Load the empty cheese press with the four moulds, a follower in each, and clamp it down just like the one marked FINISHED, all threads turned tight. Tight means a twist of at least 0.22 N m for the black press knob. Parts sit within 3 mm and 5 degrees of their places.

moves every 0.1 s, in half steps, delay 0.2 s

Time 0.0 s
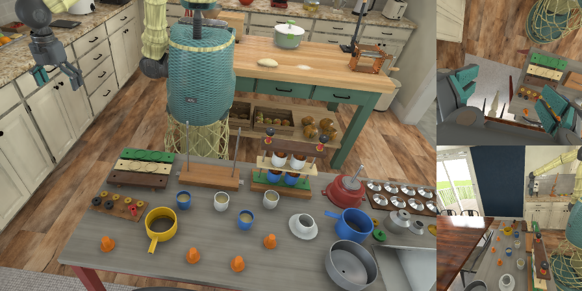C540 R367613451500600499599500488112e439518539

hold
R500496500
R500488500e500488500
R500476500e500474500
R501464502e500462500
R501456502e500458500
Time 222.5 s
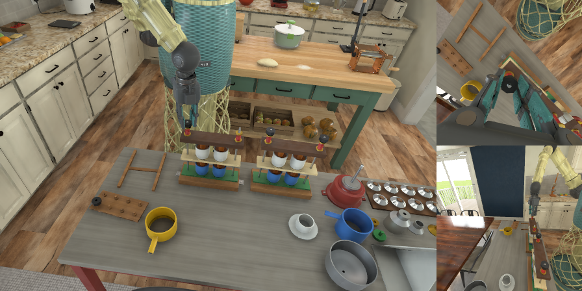C540 R477633437501600500597499526029e398497483

R502500503501616502500e595458543
R502500503501616502500
R502500503501616502500e600470544
R502500503502616503500
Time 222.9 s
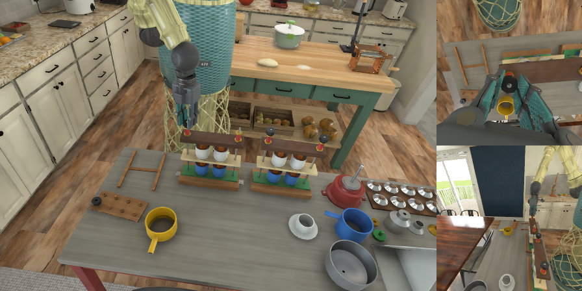C540 R477633437501600500576499435029e421485494

R502500503502616503500e602482542
R502500503502616503500
R502500503502616503500e598494538
R502502503502614503500
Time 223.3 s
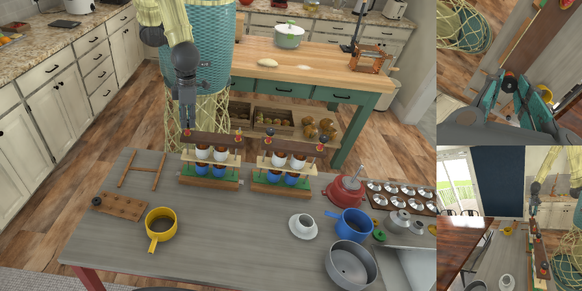C540 R477633437501600500500500400029e442481503

R502502503501604502500
R502502503501564502500
hold
hold
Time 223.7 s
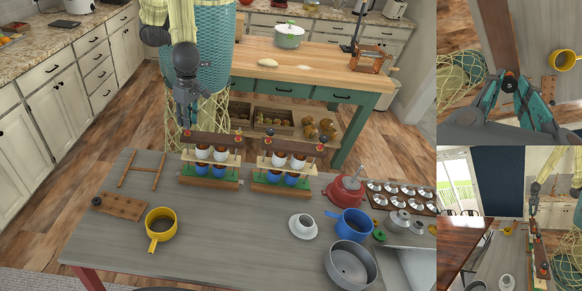C540 R477633437500600500435500424029e459481510

R501500502500498500511
hold
hold
R500500503
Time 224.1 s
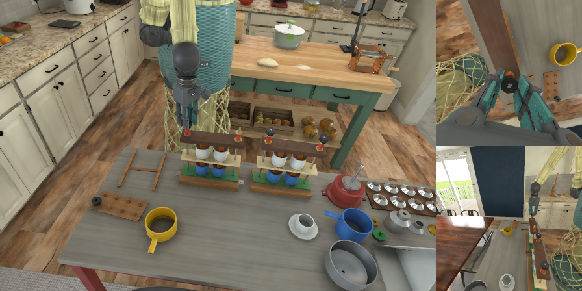C540 R477633437500600500434500425040e459482510

hold
hold
hold
R502486499
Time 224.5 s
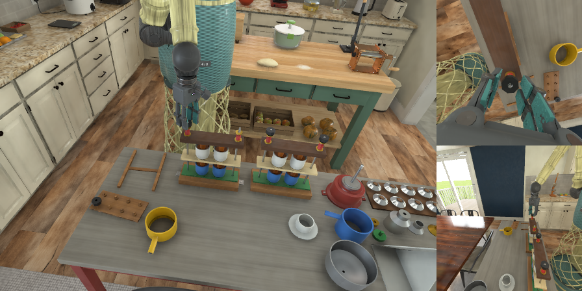C540 R477633437500600500435500424040e459481510

R499470498500496500500e485488517
R485452491500472500500e454482516
R468446485500446500500e421480506
R448458472500426500500e392488485
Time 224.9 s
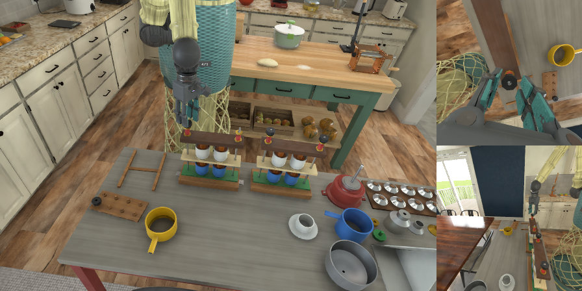C540 R476627437500600500441500419040e455479513

R435476462500416500500e377498467
R431496460500412500500e374512456
R435508462500410500500e379520452
R441516467500410500500e385528450
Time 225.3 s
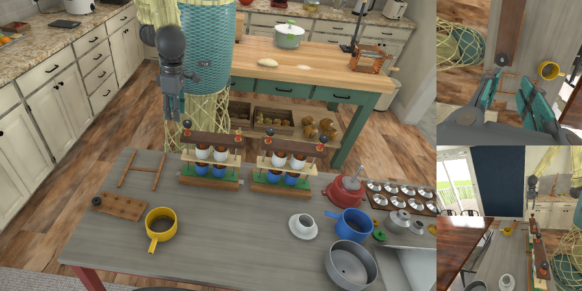C540 R463621430500600500497500400040e430478507

R445520469500410500500e389534452
R449528471498410501500e394542456
R451532473498410501500e398546458
R455532475500410500500e402550460
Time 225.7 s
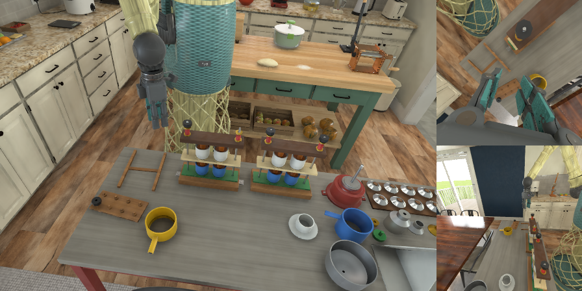C540 R451626423500600500560500420040e405486497

R456532476500410500500e405554463
R457534478498410501500e407560466
R459536476497412500500
R460536478500412500500
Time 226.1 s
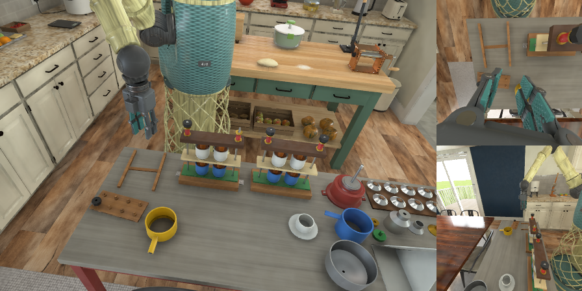C540 R441633417500600500597500475040e384498489

R463536478500410500500e422568475
R463538478500410500500e422570478
R461538480499410498500e430568481
R460538478497410500500e436566484
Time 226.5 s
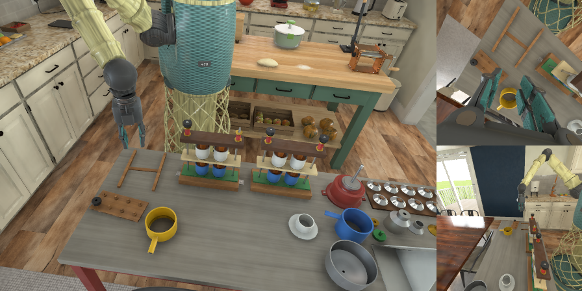C540 R433641412500600501591500540040e366512483

R461540480498410501500e440566486
R463540478498410501500e447566488
R463542478500410500500e451564490
R461542480500410500500e455562492
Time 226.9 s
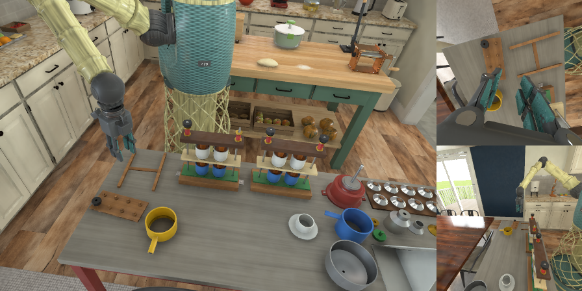C540 R424650408500600500546500589040e353527480

R460544478500410500500e459558494
R460544478497410500500e464558496
R460546478497410500500e466556496
R457548478500410500500e469558493
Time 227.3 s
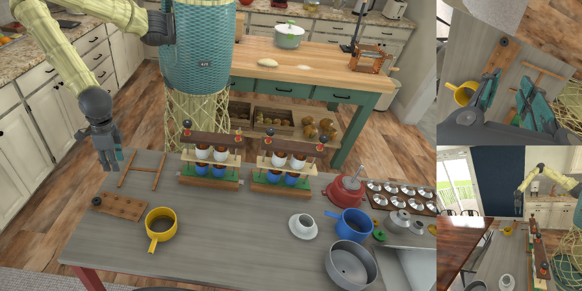C540 R415659403500600500481500598040e345540478

R455552475500410500500e472556494
R455556475497412500500e476554496
R455556475497416500500e481550495
R460550478498428501500e485544494
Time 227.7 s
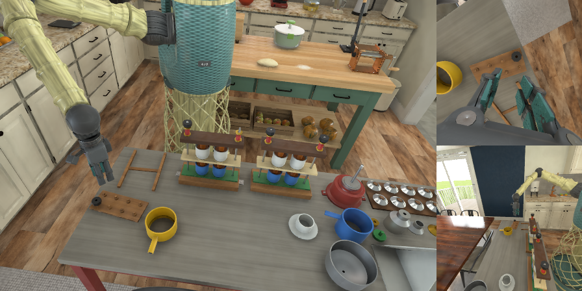C540 R405671397500600500425500566040e339552477

R466544483500442500500
R477532487500462500500
R487520493498480501500
R496508498498492501500
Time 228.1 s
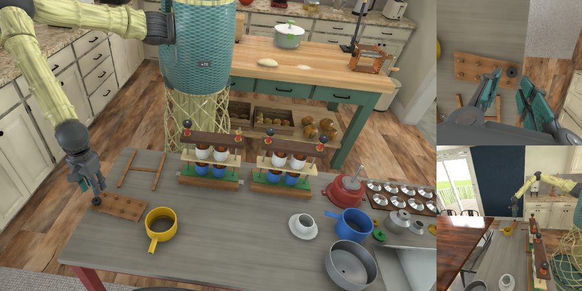C540 R398680393500600501404500528040e337560476

hold
R500500500
R500500500
hold
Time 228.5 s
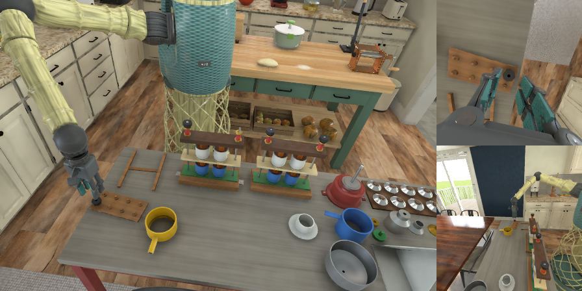C540 R397682393500600500403500525040e337561475

hold
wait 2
R501510502
R502524503
R504540502
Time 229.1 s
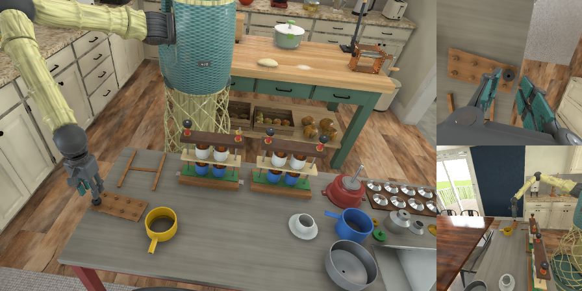C540 R397682393500600500403500525040e337561475

R504548502
R502544503
R501532502e506518488
R501522502e502514493
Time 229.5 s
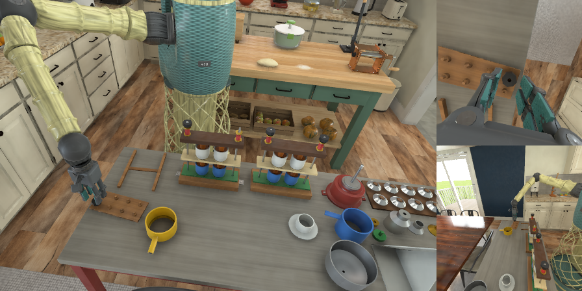C540 R397692393500600500403499525040e339564471

R500516500e500508497
Re502506496
R501502502
hold
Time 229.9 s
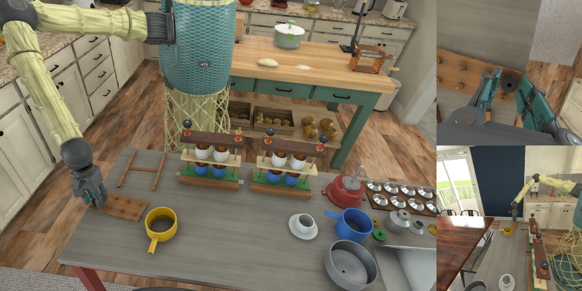C540 R397696393500600500403500525040e340566470

R501498502500500500482
hold
hold
hold
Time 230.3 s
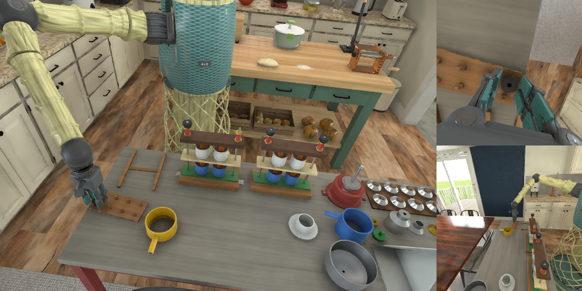C540 R397695393500600500403500525029e340566470

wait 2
R503484500498500501504
R503466500
R511436504500494500500
R522412508500486500500e487468525
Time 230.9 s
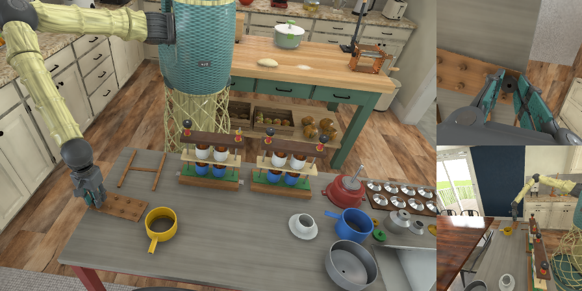C540 R397693393499600500403499525029e339564471

R544400514501478502500e496466518
R566404519503474500500
R587414523503470500500
R598426528500466500500
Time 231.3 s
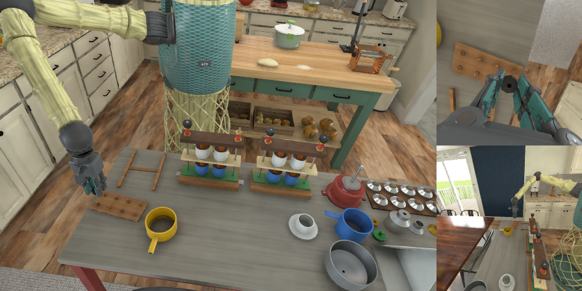C540 R404675395499600500401499513029e338556476

R603438531500464500500e538464483
R607444533502464499500e541470478
R610450533502462499500e547472473
R611454532502460499500e553470471
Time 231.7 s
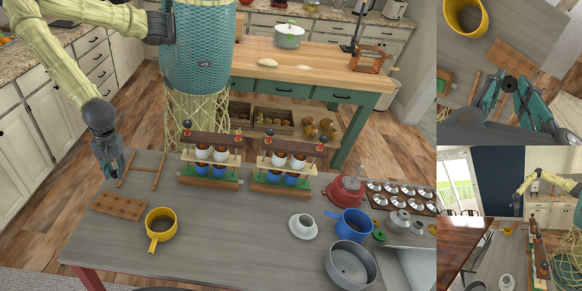C540 R424660401499600500401499488029e346548472

R611458532502460499500e558470470
R611456532502460499500e561472470
R611456532499460498500e562474472
R610458533499460498500e565476472
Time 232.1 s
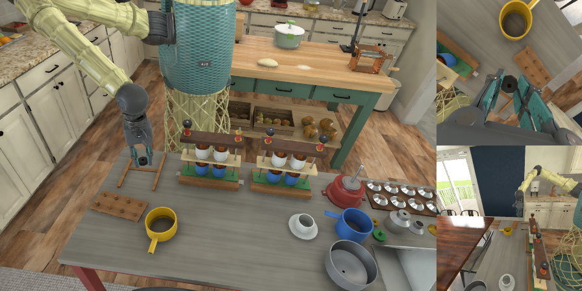C540 R448651408499600500408499460029e359541466

R608458535502460499500e566476474
R608458535502462499500e569478474
R607458536502464499500e568480477
R604460538500464497500e571480480
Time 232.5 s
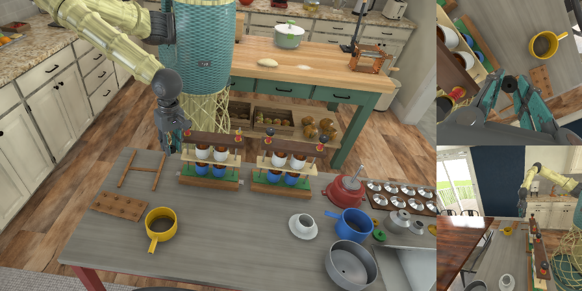C540 R471642415499600500424499435029e373535460

R603462541500466497500e572480482
R605460543500466500500e575482482
R606462544500470500500e578484482
R602464542502474499500
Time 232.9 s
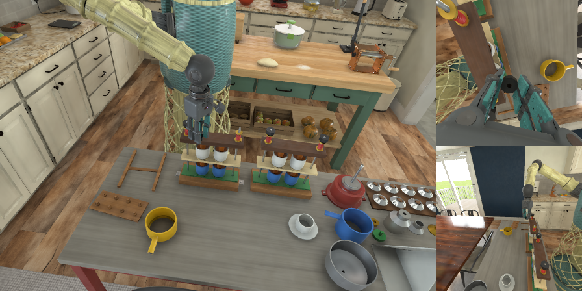C540 R494633423500600500444500417029e389531456

R585468537500478497500
R566476529499484498500
R542484521500490500500
R524490512
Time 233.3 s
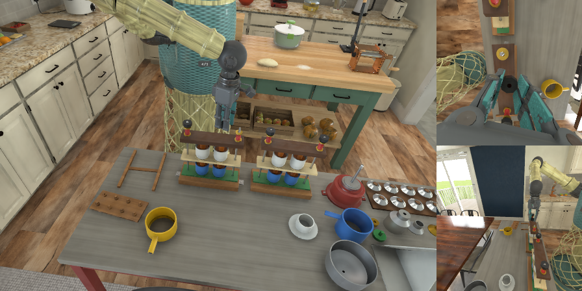C540 R514626432500600500460500408029e404527454

R511496504502498499500
hold
R500500500
hold
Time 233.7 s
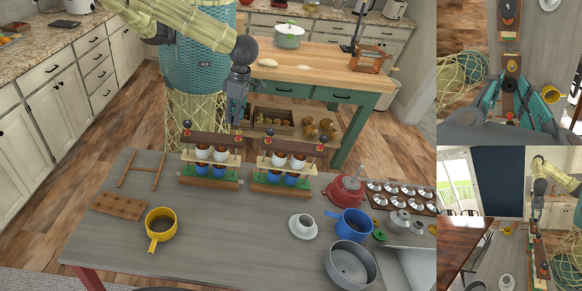C540 R519624434500600500464500407029e407527454

hold
hold
hold
hold
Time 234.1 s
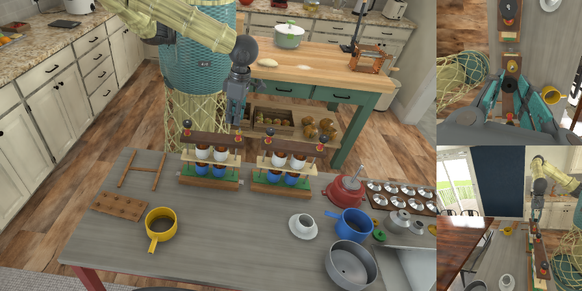C540 R519624434500600500464500407029e407527454

hold
R512500496500498500500
R522502493500496500500
R528508491500494500500e524512489
R528512491498494501500e526516487
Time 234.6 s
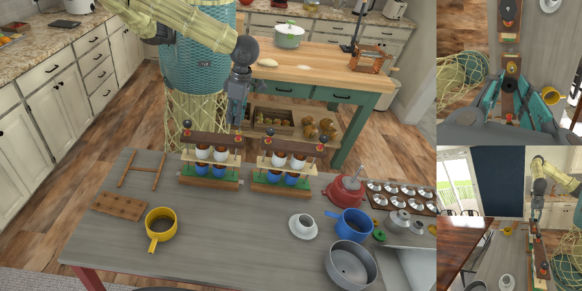C540 R521624433500600501465500406029e409527453

R518512494e518512491
R506512498e508506494
R500514503e502504496
R500516503e502506496
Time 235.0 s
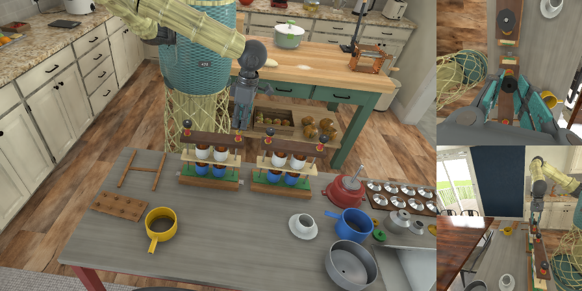C540 R525627432499600500467500405029e413529451

R500516500e502506496
R500516500e502506496
R500514500e502506496
R500512500e503506498
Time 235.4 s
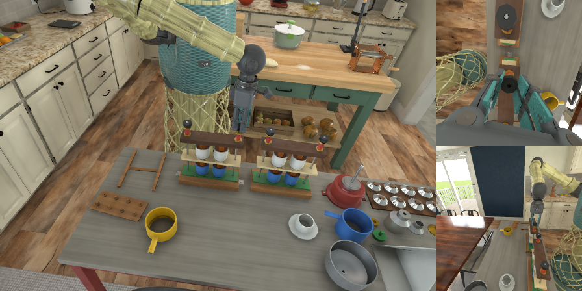C540 R524631432499600500468500405029e414531450

R500506500e502502499
Re500502500
hold
hold
